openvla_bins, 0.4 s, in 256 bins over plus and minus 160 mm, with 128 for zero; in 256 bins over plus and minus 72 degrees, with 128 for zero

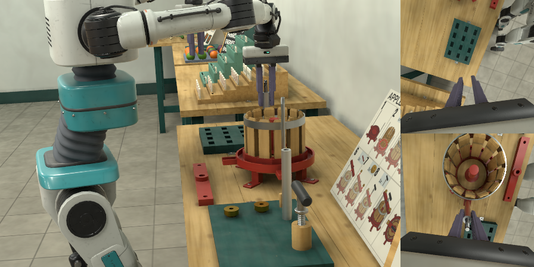R 198 -96 1732, 5 95 29, -100 7 -5, 21. L -13 -289 2043, 6 96 26, -86 18 -48, 25. Base. Camera 554, -5 -96 -26

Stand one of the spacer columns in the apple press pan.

128 128 128 128 128 128 80 128 128 128 128 128 128 50 128 128 128
